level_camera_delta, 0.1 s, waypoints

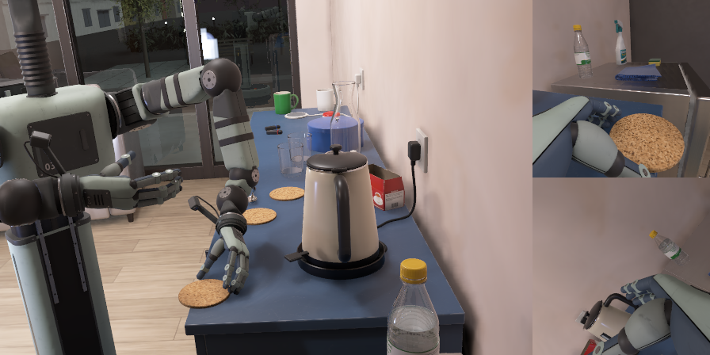R -201 241 818, 58 -15 80, 81 24 -54, 81, tips 13 -10 103, 18 89 104, 3 90 105, -11 90 102. L -142 513 930, -50 67 -55, -63 15 76, 81, tips 13 10 103, 18 -89 104, 3 -90 105, -10 -89 103. Camera 1390, -3 32 95, 100 8 0

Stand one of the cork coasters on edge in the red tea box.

R500500500 L490488514500493485481t500487501i500514501m500514500r499513499
